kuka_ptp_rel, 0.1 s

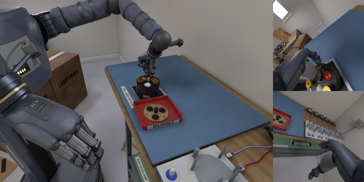R joints 68 69 -44 136 70 -95 58, 430 -262 208, 0 0 -100, 100 0 0, 96, tips 15 -12 123, 21 106 124, 4 106 125, -13 107 122, -28 104 102. L joints 108 27 -121 79 103 -108 168, 540 261 106, 0 0 -100, 55 -84 0, 27, tips 15 -26 125, 24 -67 125, 6 -68 126, -10 -41 66, -22 -40 59. Torso joints 691. Base. Camera 595 -431 497, -14 79 -59, 98 18 1

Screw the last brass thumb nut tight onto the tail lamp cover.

L: PTP_REL {A1 0.07, A2 0.17, A3 0.07, A4 0.28, A5 -0.10, A6 0.19, A7 -0.02}
L: GRIP(16.8)
L: SET_thumb({thumb_x 0.0, thumb_y -1.7, thumb_z 0.0})
L: SET_index({index_x 0.0, index_y 1.7, index_z 0.0})
L: SET_middle({middle_x 0.0, middle_y 2.0, middle_z 0.0})
